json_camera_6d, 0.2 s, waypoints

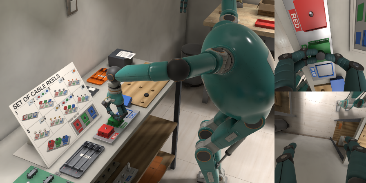R 308 -549 2379, 0 85 53, -25 51 -82, 126, tips 0 -75 146, 12 74 147, -12 74 147. L -102 123 1731, -1 85 53, -75 -35 56, 17, tips 0 19 129, 12 -14 130, -12 -15 130. Base. Camera 1058, 0 -85 -53
{"right": {"position": [0.308, -0.549, 2.379], "rotation": [0.968, 0.134, -0.211, -0.250, 0.509, -0.823], "gripper": 0.126, "thumb": [0.000, -0.075, 0.146], "index": [0.012, 0.074, 0.147], "middle": [-0.012, 0.074, 0.147]}, "left": {"position": [-0.102, 0.123, 1.731], "rotation": [-0.659, 0.391, -0.642, -0.752, -0.354, 0.556], "gripper": 0.017, "thumb": [0.000, 0.019, 0.129], "index": [0.012, -0.014, 0.130], "middle": [-0.012, -0.015, 0.130]}, "base": [0.000, 0.000, 0.000]}

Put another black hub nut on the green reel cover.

{"right": {"position": [0.308, -0.549, 2.379], "rotation": [0.968, 0.134, -0.211, -0.250, 0.510, -0.823], "gripper": 0.126, "thumb": [0.000, -0.075, 0.146], "index": [0.012, 0.074, 0.147], "middle": [-0.012, 0.074, 0.147]}, "left": {"position": [-0.098, 0.127, 1.733], "rotation": [-0.928, 0.191, -0.321, -0.373, -0.488, 0.789], "gripper": 0.001, "thumb": [0.000, 0.013, 0.127], "index": [0.012, -0.011, 0.130], "middle": [-0.012, -0.010, 0.129]}, "base": [0.000, 0.000, 0.000]}
